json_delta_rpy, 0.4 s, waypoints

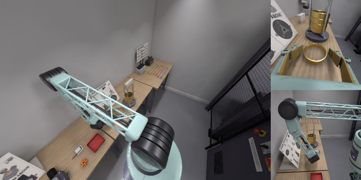R 516 -273 34, 1 -87 -50, -100 -1 0, 122. Camera 25 141 987, 39 -60 -70, -84 -54 0

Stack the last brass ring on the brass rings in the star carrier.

{"arm": {"position": {"x": -0.4, "y": -1.0, "z": -9.1}, "rotation": {"roll": 0.4, "pitch": -0.2, "yaw": 0.3}}}
